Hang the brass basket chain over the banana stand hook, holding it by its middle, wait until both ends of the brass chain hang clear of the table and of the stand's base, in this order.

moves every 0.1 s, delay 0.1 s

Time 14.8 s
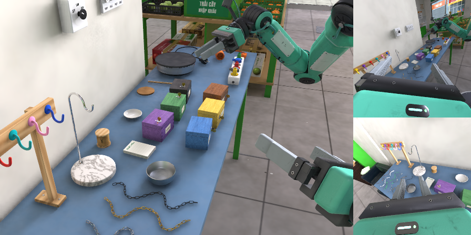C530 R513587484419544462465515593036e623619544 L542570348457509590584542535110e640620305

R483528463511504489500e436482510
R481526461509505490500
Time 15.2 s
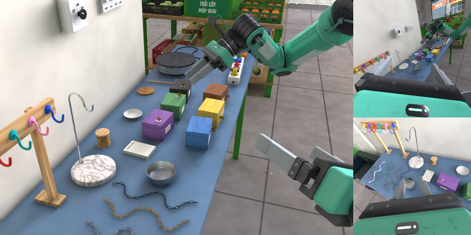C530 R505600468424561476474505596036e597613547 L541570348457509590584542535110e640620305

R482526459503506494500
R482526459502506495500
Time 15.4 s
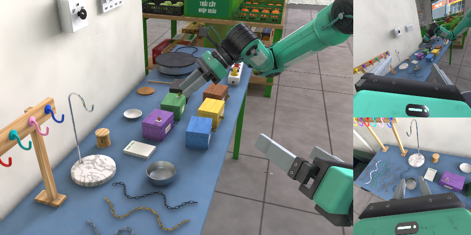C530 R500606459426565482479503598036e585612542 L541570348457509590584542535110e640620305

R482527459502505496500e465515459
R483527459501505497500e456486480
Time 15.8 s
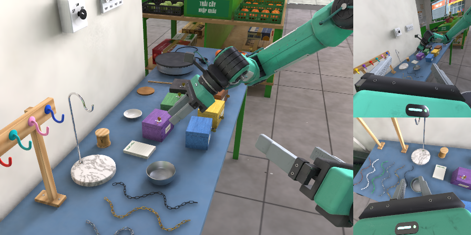C530 R493618441428569491488501599036e567614528 L542570348457509590584542535110e641620305

R487531470500506498500e452461485
R487534468499506498500e456468475
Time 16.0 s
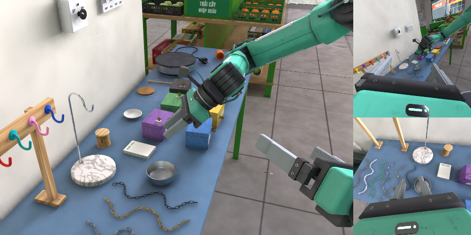C530 R489626433428570496495500600036e551600525 L542570348457509590584542535110e641620305

R487538467499507498500e460475466 L502499499
R489541468500507499500e466482461
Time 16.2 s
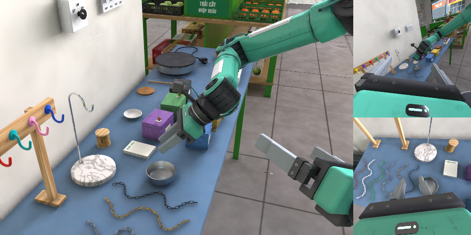C530 R485634426429570500500500600036e542595518 L542570348457509590584542535110e641620305

R491541470500507499500e473490458
R493539474500507499500e481498459
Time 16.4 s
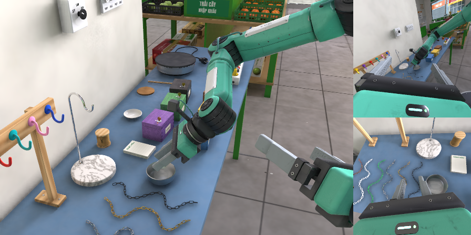C530 R483644420429570505506500600036e537592509 L542570348457509590584542535110e641620305

R495534478499506499500e487503463
R497526483499504500500e493505472
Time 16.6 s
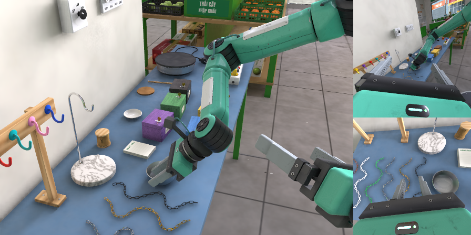C530 R482650416430571507510499599036e535593504 L542570348457509590584542535110e641620305

R498516490500503500500e496504481 L501499501
R500507496
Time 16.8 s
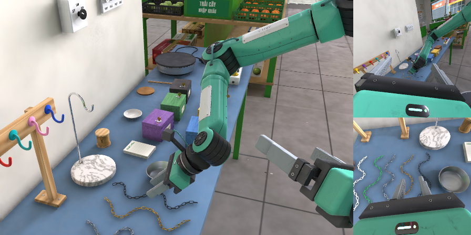C530 R481655413430570510513500599036e533594497 L542570348457509590584542535110e641620305

hold
R501499500
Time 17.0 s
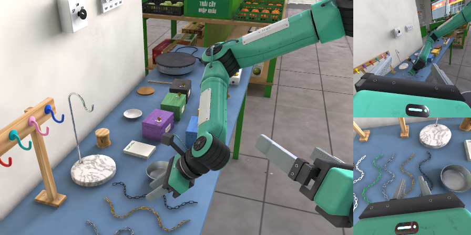C530 R481656412430571510514500599036e533594496 L542570348457509590584542535110e641620305

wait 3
R502498501
hold
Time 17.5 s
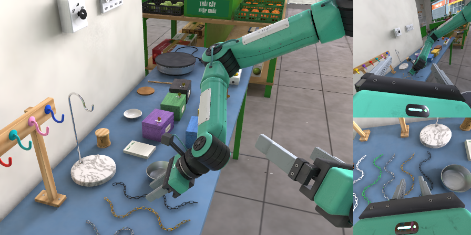C530 R480656412430571510514500599036e533594496 L542570348457509590584542535110e641620305

L502499500
hold
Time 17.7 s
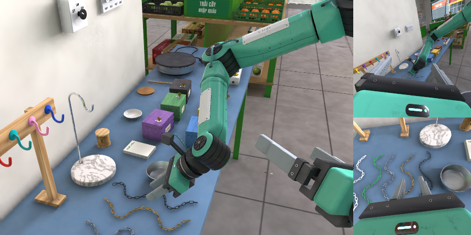C530 R481656412430571510514500599036e533594496 L542570348457509590584542535110e641620305

hold
R501500500
R500505499500501500500
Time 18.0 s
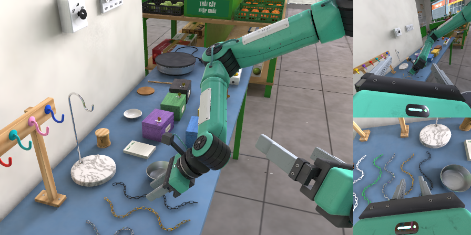C530 R481656412430571510514500599036e533594496 L542570348457509590584542535110e641620305

R498511499500503500500e499503490
R496518499500505500500e498504485
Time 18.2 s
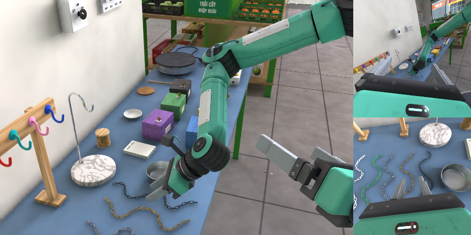C530 R480659412430571511516500599036e533595495 L542570348457509590584542535110e641620305

R495523499500506500500e499506482
R496522499500505500500e500507484
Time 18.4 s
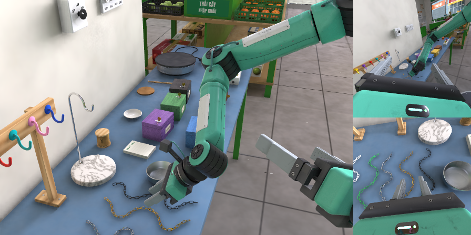C530 R479662412431571513519500598036e533595493 L542570348457509590584542535110e641620305

R499517499e500505488
R501512500500501500500e500503492
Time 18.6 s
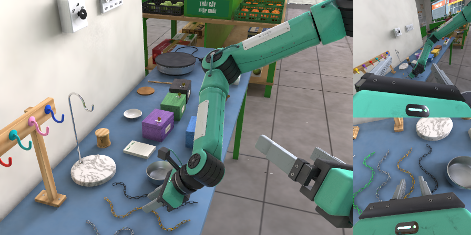C530 R478668412431571516522500597036e533597489 L542570348457509590584542535110e641620305

R501508500e500502494
R501504500e500501496
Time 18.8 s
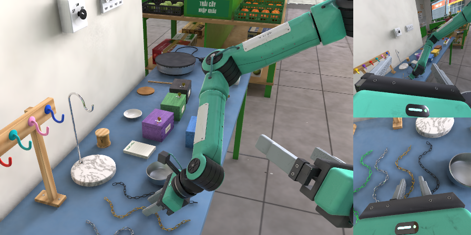C530 R478670412431571516523500597036e533597488 L542570348457509590584542535110e641620305

hold
hold
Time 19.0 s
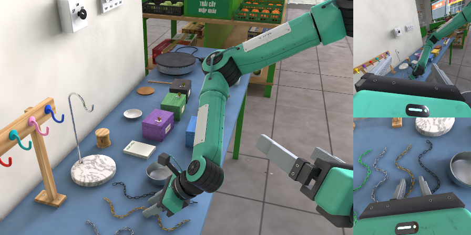C530 R478670411431571516523500597036e533597488 L542570348457509590584542535110e641620305

hold
R501500501
R501502501
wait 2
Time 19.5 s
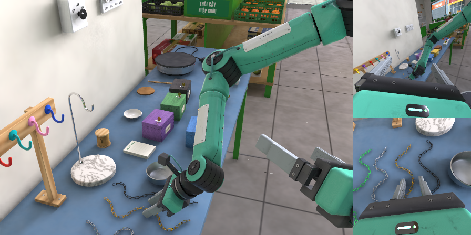C530 R478670411431571516523500597036e533597488 L542570348457509590584542535110e641620305

R501502501500500500500
hold
R501502501500500500464
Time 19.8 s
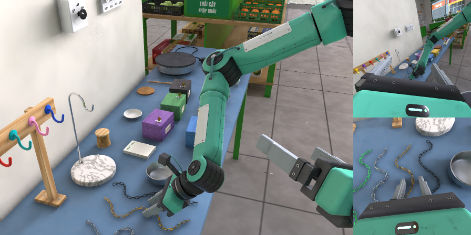C530 R478670411431570516523500597036e533598488 L542570348457509590584542535110e641620305

R501501501e498497496
R501500500e496494496
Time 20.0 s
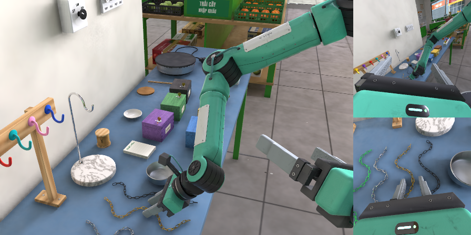C530 R478670412431570516523500597026e533598488 L542570348457509590584542535110e641620305

R499500500
hold
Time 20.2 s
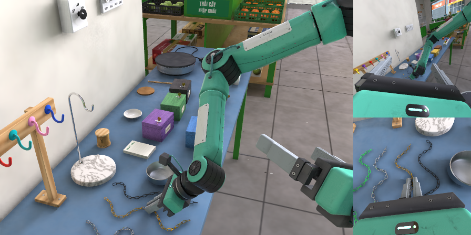C530 R479670412431571516523500597006e532596487 L542570348457509590584542535110e641620305

hold
hold
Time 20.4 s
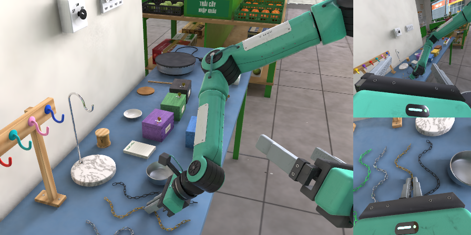C530 R478670411431571516523500597006e532596487 L542570348457509590584542535110e641620305

hold
hold
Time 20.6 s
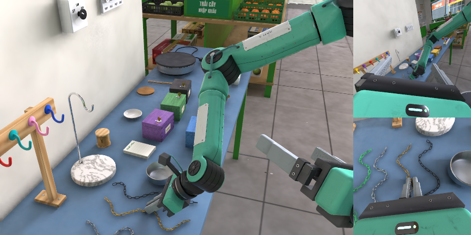C530 R478670411431571516523500597006e532596487 L542570348457509590584542535110e641620305

hold
R500499501
R500494501500499500500e497494500
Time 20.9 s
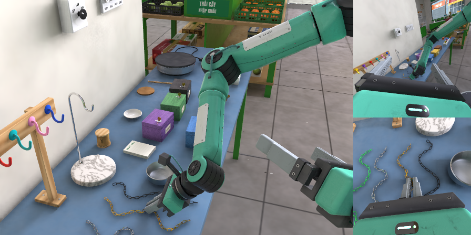C530 R478670411431571516523500597006e532596487 L542570348457509590584542535110e641620305

R500487501500497500500e493486502
R501478500500494500500e491479506
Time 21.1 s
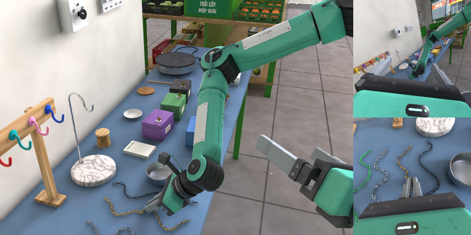C530 R478669412431571515521500598006e532595488 L542570348457509590584542535110e641620305

R501471500500492500500e493480512
R500463500500490501500e494478517
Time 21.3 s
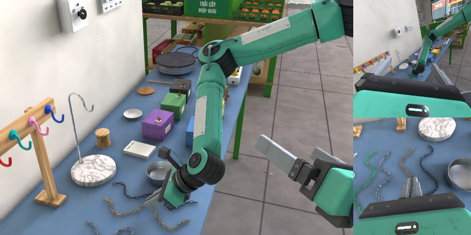C530 R478662411430571510515500599006e529588491 L542570348457509590584542535110e641620305

R501457499500488500500
R500452499500486500500
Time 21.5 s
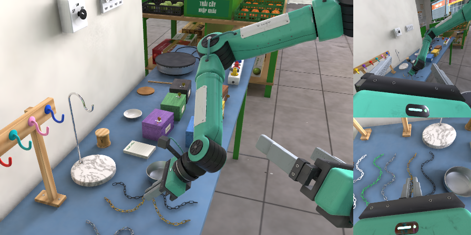C530 R478656411429570506508500600006e529586493 L542570348457509590584542535110e641620305

R500449500500485501500
R498449502499484501500e500470527
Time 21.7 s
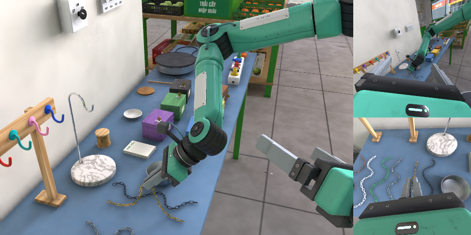C530 R478643411429570496495500600006e528577502 L542570348457509590584542535110e641620305

R496450504499484501500
R493456507500483500500
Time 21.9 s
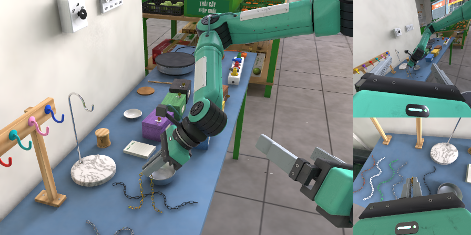C530 R477635412429570489486501599006e528574505 L542570348457509590584542535110e641620305

R490461510500482500500
R487466513499482501500
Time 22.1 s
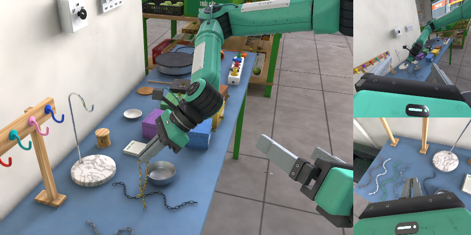C530 R476626413431570480473500596006e529568512 L542570348457509590584542535110e641620305

R486471515499482501500
R484476517500482501500
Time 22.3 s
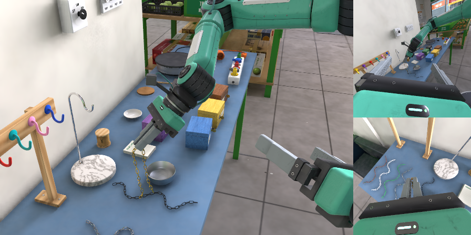C530 R472619416434569471460501592006e531563519 L542570348457509590584542535110e641620305

R482479519500482501500
R481482520500482500500
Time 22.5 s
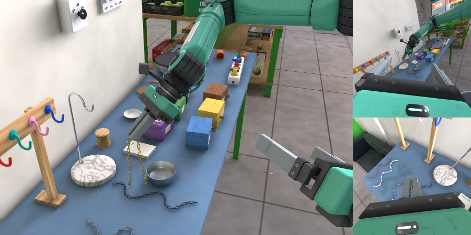C530 R467613421439569460446500584006e536558528 L542570348457509590584542535110e641620305

R481484521499482500500
R481485521499482501500
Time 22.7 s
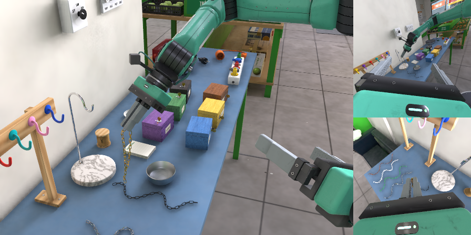C530 R463610425445569452435501576006e538555532 L542570348457509590584542535110e641620305

R481485522500482501500
R481486521500483501500
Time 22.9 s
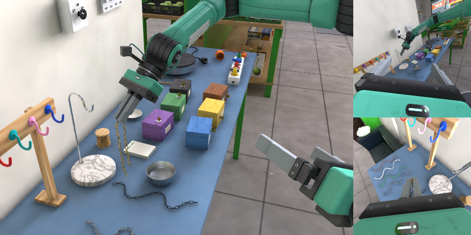C530 R458607430452568445426501567006e540553534 L542570348457509590584542535110e641620305

R483487519500484501500
R486488516500487501500
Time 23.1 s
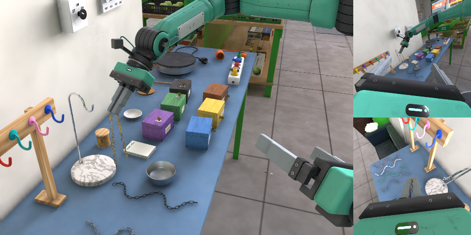C530 R455605434456568441420500560006e540553535 L542570348457509590584542535110e641620305

R490490513499489501500
R493493509500492500500
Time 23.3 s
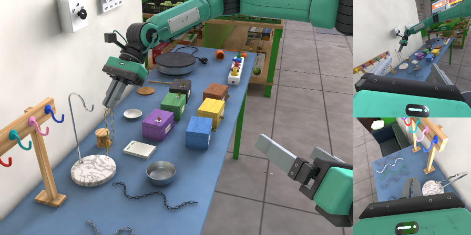C530 R451603438463567436414500551006e541554535 L542570348457509590584542535110e641620305

R496494506500494500500
R499496502
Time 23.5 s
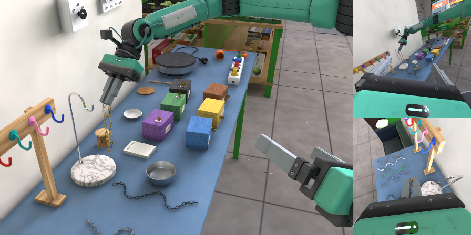C530 R450602439466567435412500547006e540554534 L542570348457509590584542535110e641620305

hold
hold
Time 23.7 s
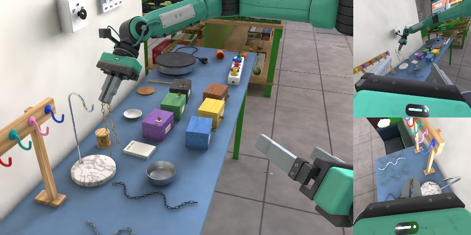C530 R449602439466567434411500546006e540554534 L542570348457509590584542535110e641620305

hold
hold
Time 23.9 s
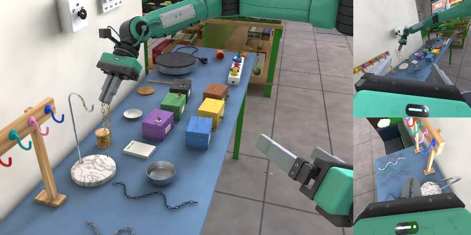C530 R450602439466567434411500546006e540554534 L542570348457509590584542535110e641620305

R502498499
hold
